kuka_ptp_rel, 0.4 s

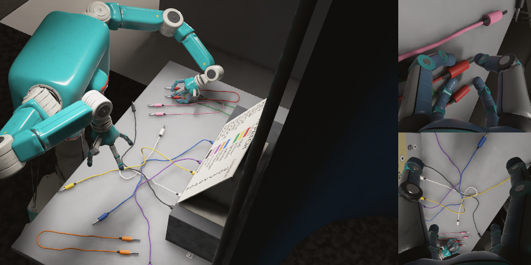R joints 135 107 -105 138 115 -89 -81, 291 -348 302, 18 1 -98, -69 71 -12, 126, tips 0 -73 123, 73 0 123, 0 73 123, -73 0 123. L joints 72 45 -88 66 -57 100 -93, 402 265 23, -70 -13 -70, -35 -79 50, 38, tips 0 26 123, 25 0 123, 0 -25 123, -26 0 123. Torso joints 464. Base. Camera 590 -1265 1513, -2 67 -74, 98 18 13

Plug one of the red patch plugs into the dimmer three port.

R: PTP_REL {A1 0.03, A2 0.11, A3 0.02, A4 0.08, A5 0.01, A6 -0.04, A7 0.00}
L: PTP_REL {A1 -0.08, A2 -0.03, A3 -0.03, A4 0.13, A5 -0.04, A6 -0.18, A7 0.08}
L: GRIP(15.2)
L: SET_thumb({thumb_x 0.0, thumb_y -6.4, thumb_z -0.8})
L: SET_index({index_x -10.4, index_y 0.0, index_z -1.7})
L: SET_middle({middle_x 0.0, middle_y 10.8, middle_z -2.6})
L: SET_ring({ring_x 7.9, ring_y 0.0, ring_z -1.5})
